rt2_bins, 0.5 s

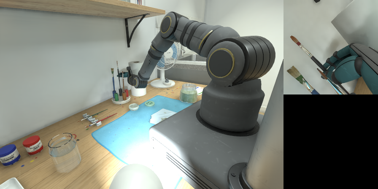R 708 -13 921, 85 53 -4, 53 -85 -1, 4, tips 13 31 104, 20 48 105, 6 48 105. Base. Camera -58 366 1128, 75 -54 -39, -60 -80 -6

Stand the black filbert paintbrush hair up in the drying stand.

0 128 128 105 128 128 128 255 128 128 128 128 128 128 128 128 128 128 128 128
